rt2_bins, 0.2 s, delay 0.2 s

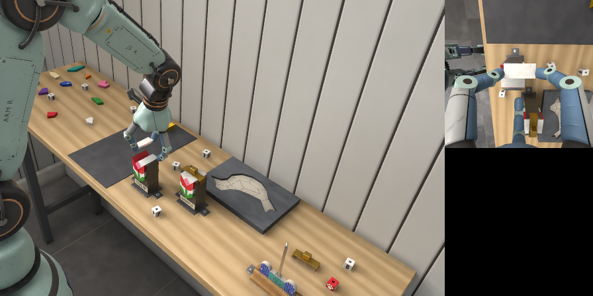R 390 51 143, 0 20 -98, 87 -49 -10, 61, tips 0 -34 147, 31 19 147, -39 22 147. Base. Camera -158 -640 820, 62 50 -61, 67 -74 8

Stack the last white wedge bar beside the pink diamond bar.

0 127 127 123 134 127 129 172 128 128 128 128 128 128 128 128 128 128 128 128
